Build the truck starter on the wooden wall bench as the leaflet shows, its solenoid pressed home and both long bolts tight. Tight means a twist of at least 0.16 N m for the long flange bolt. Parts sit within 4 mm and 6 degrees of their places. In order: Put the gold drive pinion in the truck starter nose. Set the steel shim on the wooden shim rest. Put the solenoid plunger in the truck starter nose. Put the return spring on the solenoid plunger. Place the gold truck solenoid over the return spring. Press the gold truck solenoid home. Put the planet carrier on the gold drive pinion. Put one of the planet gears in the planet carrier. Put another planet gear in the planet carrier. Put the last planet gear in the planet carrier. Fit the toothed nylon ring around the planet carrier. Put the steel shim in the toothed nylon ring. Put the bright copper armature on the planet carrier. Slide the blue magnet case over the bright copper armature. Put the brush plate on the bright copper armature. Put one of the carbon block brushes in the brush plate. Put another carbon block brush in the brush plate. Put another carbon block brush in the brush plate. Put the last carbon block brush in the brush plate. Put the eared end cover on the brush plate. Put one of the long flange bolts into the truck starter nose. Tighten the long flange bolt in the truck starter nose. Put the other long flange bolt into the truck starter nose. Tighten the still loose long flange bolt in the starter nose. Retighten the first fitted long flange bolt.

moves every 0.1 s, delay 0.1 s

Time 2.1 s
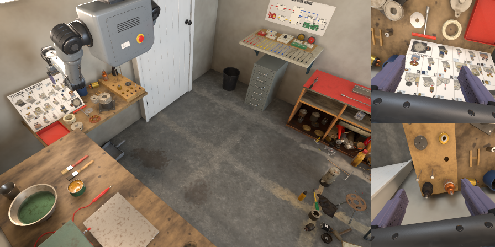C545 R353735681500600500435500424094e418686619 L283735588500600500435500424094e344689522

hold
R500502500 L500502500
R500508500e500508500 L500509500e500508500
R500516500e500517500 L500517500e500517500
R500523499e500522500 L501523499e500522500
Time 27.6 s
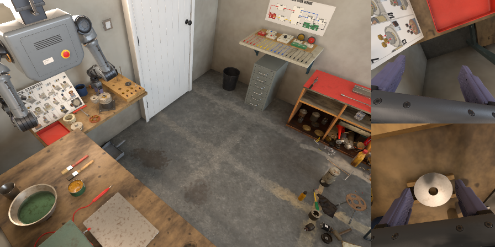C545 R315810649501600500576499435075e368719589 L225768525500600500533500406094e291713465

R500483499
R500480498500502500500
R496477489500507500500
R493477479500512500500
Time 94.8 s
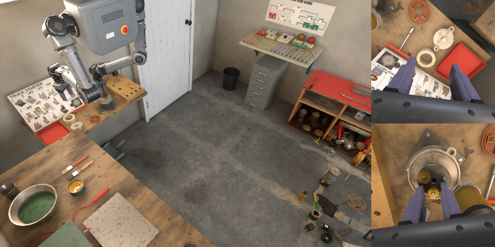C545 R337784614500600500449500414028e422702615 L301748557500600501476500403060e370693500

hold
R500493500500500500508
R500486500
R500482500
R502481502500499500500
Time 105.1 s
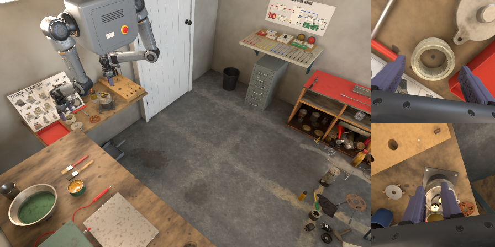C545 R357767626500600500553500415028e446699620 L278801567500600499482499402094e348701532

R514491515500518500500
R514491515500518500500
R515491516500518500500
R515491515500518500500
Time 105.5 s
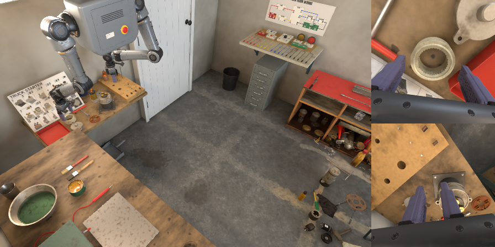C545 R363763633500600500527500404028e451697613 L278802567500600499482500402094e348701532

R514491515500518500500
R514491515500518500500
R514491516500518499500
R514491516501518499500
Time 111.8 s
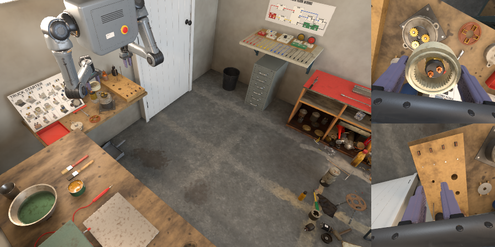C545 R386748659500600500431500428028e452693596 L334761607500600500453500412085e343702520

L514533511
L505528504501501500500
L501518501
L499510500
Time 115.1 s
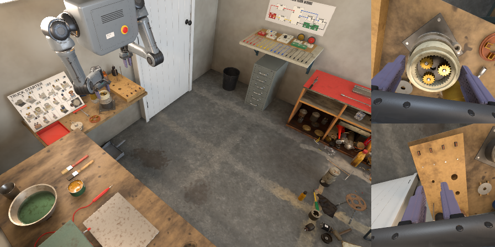C545 R387748659500600500431500428028e451693596 L340783611500600501450501414094e351702526

L499471500
L500472500
L500475500
L500486500
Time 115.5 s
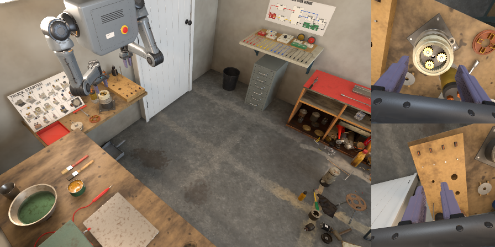C545 R387748659500600500431500428028e451693595 L340771611500600501450501414083e347702523

L500496500
hold
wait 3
B503498500
B513491500
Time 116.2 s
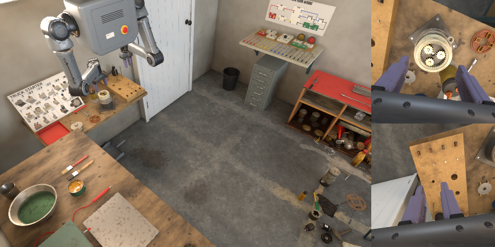C545 R387748659500600500431500428028e451693596 L340769611500600500450501414083e346702523

B526481500
B536473500
B541469499
B540470499
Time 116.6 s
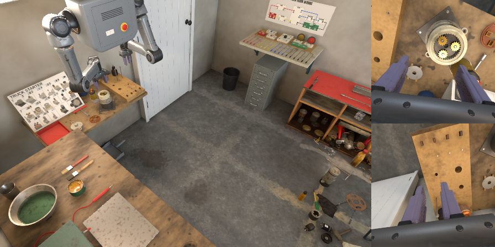C545 R383748673500600500431500428028e448693613 L336769626500600501450501414083e342702540

B534475500
B523483500
B510492500
hold
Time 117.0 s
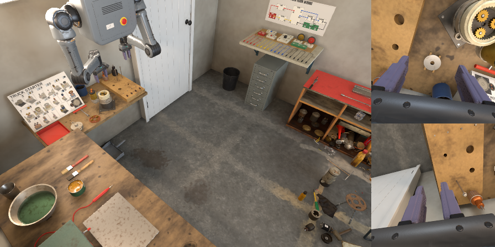C545 R379748690500600500431500428028e444693626 L333768643500600501449501414083e339702554

hold
hold
hold
hold
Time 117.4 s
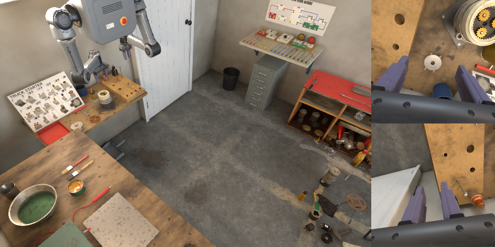C545 R380748689500600500431500428028e445693626 L333769641500600500449501414083e339702553

L494511502500505500500
L488523505500511500500
L485531507500514500500
L483533507500516500500
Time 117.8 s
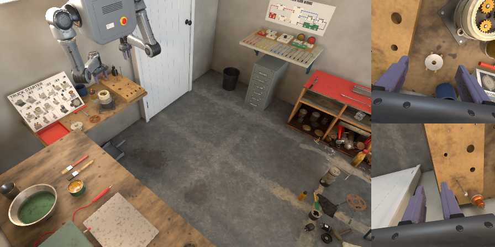C545 R380748689500600500431500428028e445693626 L330775643500600500440500420083e341702557

L482534506500517500500
L482534507500517500500
L483535507500516500500
L483533507501516501500
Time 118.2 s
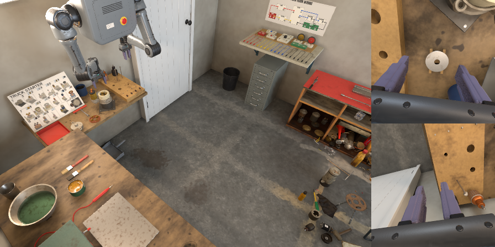C545 R380748689500600500431500428028e445693626 L322791646501600500422500438083e338701566

L485527506501513501500
L488521505500510500500
L492515504500507500500
L495509502500505500500
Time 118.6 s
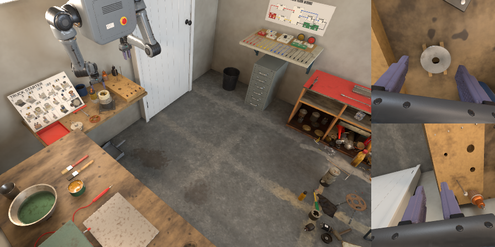C545 R380748689500600500431500428028e445693626 L316801648500600500412500452083e334701572

L498506500500503500500
L498503501
hold
L500500500
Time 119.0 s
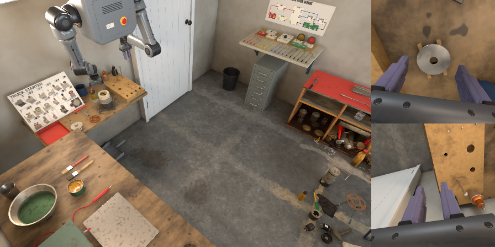C545 R380748689500600500431500428028e445693626 L315805649500600500410500457083e332700575

hold
hold
L500509499500501500500
L501517498
L501516499
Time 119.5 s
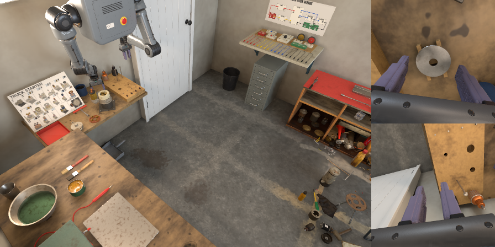C545 R380748689500600500431500428028e445693626 L315807648500600500410500457083e332700576

L500512500
hold
L499501501
hold
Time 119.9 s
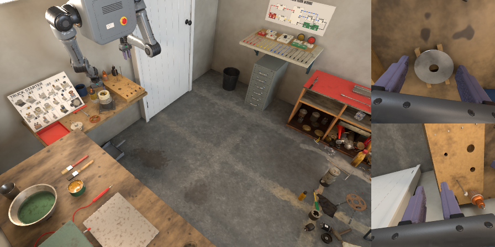C545 R380748689500600500431500428028e445693626 L315811649500600500410500457083e331698581

hold
L500500500500500500497
hold
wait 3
L500500500500500500497
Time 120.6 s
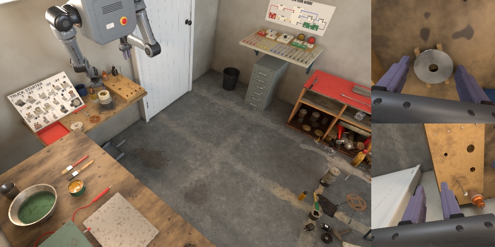C545 R380748689500600500431500428028e445693626 L315812649500600500410500457080e331698581

hold
L500500500500500500497
hold
L500500500500500500497
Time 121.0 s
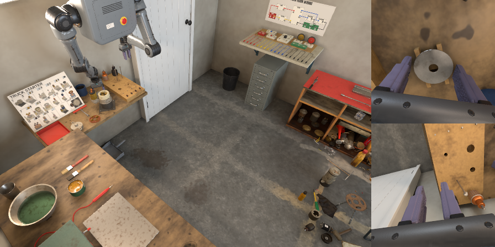C545 R380748689500600500431500428028e445693626 L315812649500600500410500457074e330698581

hold
L500500500500500500497
hold
L500500500500500500497
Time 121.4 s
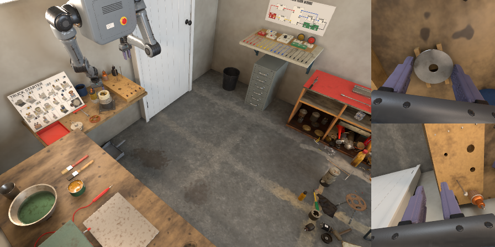C545 R380748689500600500431500428028e445693626 L315812649500600500410500457068e330698581

hold
L500500500500500500497
hold
hold
hold
hold
L500500500500500500505
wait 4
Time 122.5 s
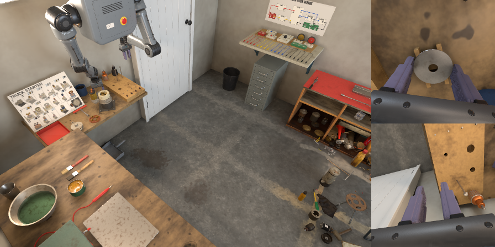C545 R380748689500600500431500428028e445693626 L315812649500600500410500457066e330698581

hold
L500500499500497500500
L500500499500492500500
L501500500500492500500
